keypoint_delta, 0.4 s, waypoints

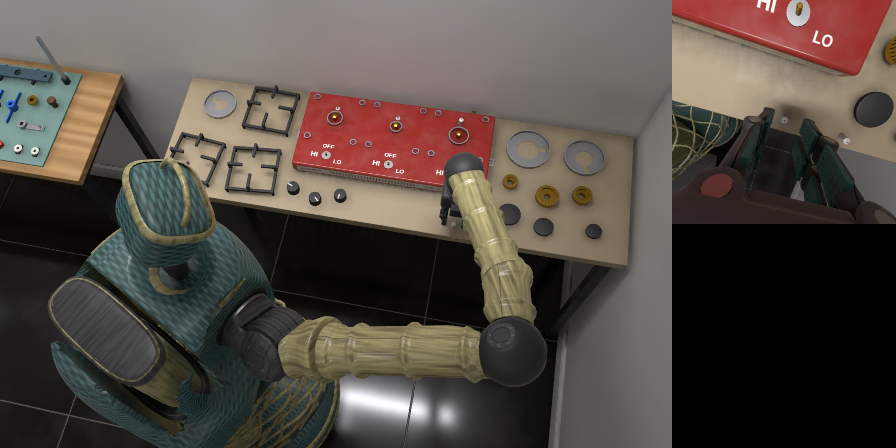R 181 1587 722, 0 100 0, 98 0 -20, 36. Base. Camera 2482, -7 91 41, 100 8 0

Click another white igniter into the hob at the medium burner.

R500508501510500497492500500 B500500500
